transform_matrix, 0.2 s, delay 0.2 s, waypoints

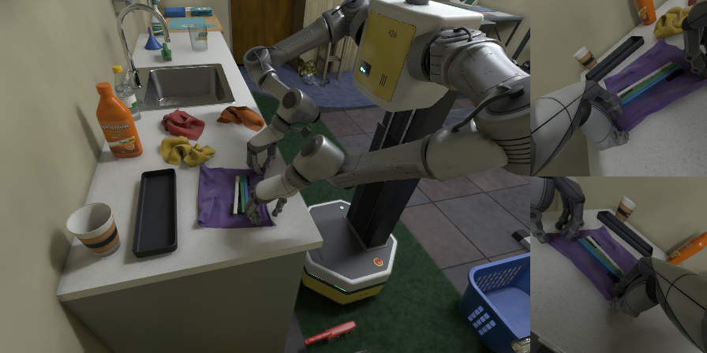R 532 105 937, 1 3 -100, 100 6 1, 0, tips 18 46 133, 25 59 135, 7 58 134, -11 54 131. L 571 287 941, 2 -3 -100, -99 16 -2, 32, tips 15 -27 134, 25 -75 135, 7 -75 135, -11 -75 131. Base. Camera 727 755 1505, -23 -72 -66, -96 28 3
right matrix: -0.065 0.998 0.009 0.532 0.997 0.064 0.033 0.105 0.032 0.011 -0.999 0.937; gripper: 0.000; thumb: 0.018 0.046 0.133; index: 0.025 0.059 0.135; middle: 0.007 0.058 0.134; ring: -0.011 0.054 0.131
left matrix: -0.161 -0.987 0.015 0.571 -0.987 0.161 -0.032 0.287 0.029 -0.020 -0.999 0.941; gripper: 0.032; thumb: 0.015 -0.027 0.134; index: 0.025 -0.075 0.135; middle: 0.007 -0.075 0.135; ring: -0.011 -0.075 0.131
base: 0.000 0.000 0.000

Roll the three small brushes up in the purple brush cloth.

right matrix: -0.063 0.998 0.008 0.532 0.997 0.063 0.042 0.105 0.042 0.011 -0.999 0.937; thumb: 0.019 0.059 0.128; index: 0.023 0.050 0.132; middle: 0.006 0.057 0.133; ring: -0.011 0.055 0.131
left matrix: -0.155 -0.988 0.012 0.570 -0.987 0.155 -0.040 0.287 0.038 -0.018 -0.999 0.935; thumb: 0.015 -0.026 0.134; index: 0.025 -0.076 0.135; middle: 0.006 -0.075 0.135
base: 0.000 0.001 -0.001
